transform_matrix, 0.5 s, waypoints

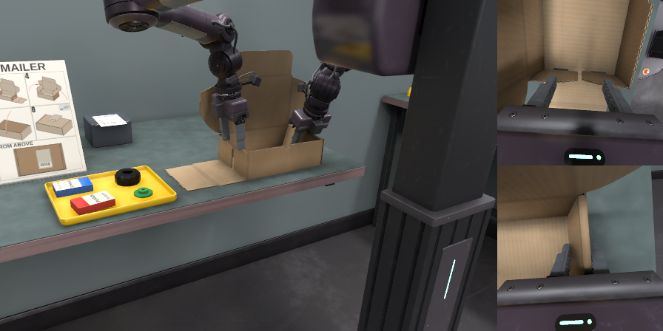R 442 -124 39, 43 0 -90, 2 -100 1, 27. L 424 111 86, 1 -14 -99, -100 -2 0, 72. Base. Camera -514 630 447, 79 -48 -37, -50 -86 4
right matrix: 0.902 0.016 0.432 0.442 0.019 -1.000 -0.001 -0.124 0.432 0.009 -0.902 0.039; gripper: 0.027
left matrix: 0.017 -1.000 0.008 0.424 -0.990 -0.018 -0.143 0.111 0.143 -0.005 -0.990 0.086; gripper: 0.072
base: 0.000 0.000 0.000

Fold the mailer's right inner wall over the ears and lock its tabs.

right matrix: 0.866 0.021 0.500 0.448 0.018 -1.000 0.010 -0.132 0.500 0.001 -0.866 0.035; gripper: 0.010
left matrix: 0.019 -1.000 0.002 0.424 -0.990 -0.019 -0.141 0.112 0.141 0.000 -0.990 0.076
base: 0.000 0.000 0.001
